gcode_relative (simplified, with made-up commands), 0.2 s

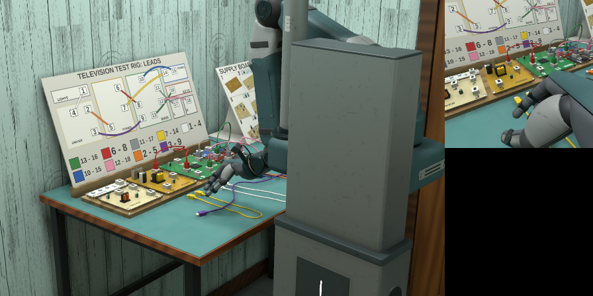R -32 471 67, -58 44 -68, 61 79 0, 11, tips 15 28 125, 15 65 125, 7 43 74. Base. Camera -1112 -671 698, 67 67 -31, 71 -70 0

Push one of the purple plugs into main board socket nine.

G91 G1 X12.6 Y2.8 Z-11.8 A4.0 B5.1 C-3.9 S11.7
